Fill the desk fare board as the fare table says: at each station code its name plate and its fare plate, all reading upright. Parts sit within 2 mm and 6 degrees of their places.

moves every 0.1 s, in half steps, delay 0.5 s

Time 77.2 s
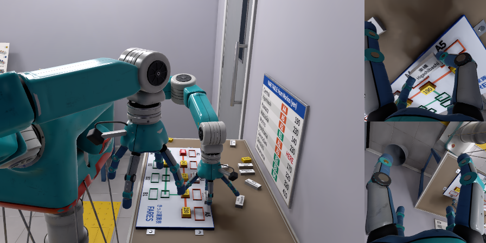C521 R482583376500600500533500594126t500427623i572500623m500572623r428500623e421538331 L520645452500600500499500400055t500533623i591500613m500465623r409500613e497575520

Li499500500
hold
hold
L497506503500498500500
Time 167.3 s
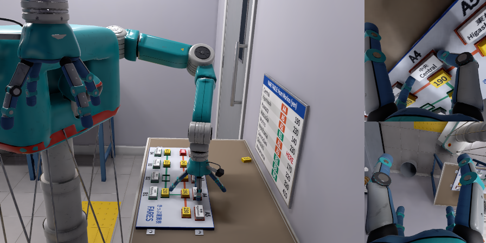C521 R451543360499600500561501579126t500427623i572500623m500572623r428500623e386510331 L515651472500600499501499400062t500537623i589500614m500462623r410500613e516549526

L498492499
L498486499
L500478500500498500500
L504472507500492500500t500504500m500496500
L516472524500480500500t500513500m500488500
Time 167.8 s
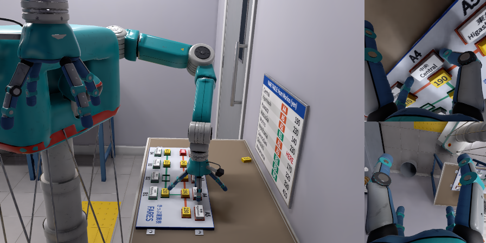C521 R451543360499600500561501579126t500427623i572500623m500572623r428500623e386510331 L515651473500600499501499400068t500540623i594500610m500459623r405500610e516549526

L530476545500464500500t500520500m500480500
L547486567500446500500t500519500m500481500
L561494586500432500500e494488577
L567498597500424500500e490490578
